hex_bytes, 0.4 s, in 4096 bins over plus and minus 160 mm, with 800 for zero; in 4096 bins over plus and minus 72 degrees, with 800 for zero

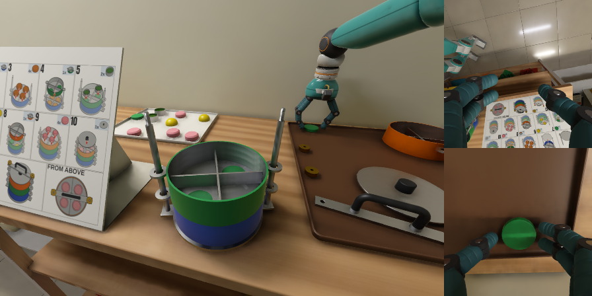R 306 233 563, 2 100 4, -97 1 23, 52, tips 0 -35 145, 12 34 146, -12 34 146. L -469 -89 -1, 0 100 0, -88 0 47, 51, tips 0 35 146, 12 -34 147, -12 -34 146. Base. Head -30 30. Camera 261, 0 50 87, 100 0 0

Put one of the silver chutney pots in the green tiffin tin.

803801834800800800A5A8008397FB8007C07FF8007C87FF800800800800800800966800800800800800800800800800800800800800800
